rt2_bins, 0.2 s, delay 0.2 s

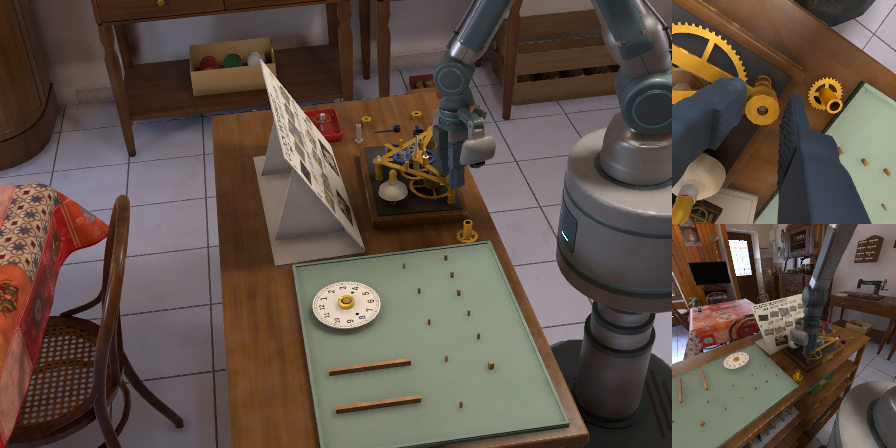R 405 -10 103, -4 9 -99, -39 91 10, 31. Base. Camera 555 1607 1242, 5 -79 -61, -100 -3 -5

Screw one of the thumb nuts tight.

0 126 124 128 128 128 213 167 128 128 128
